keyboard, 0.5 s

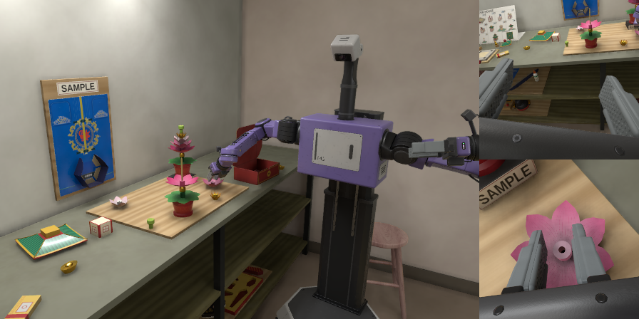R -125 587 1734, -41 71 58, 82 0 58, 29. L 488 246 984, -94 15 31, 34 35 87, 94. Camera 1446, 0 27 96, 100 -2 0

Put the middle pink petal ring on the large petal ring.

R> f8
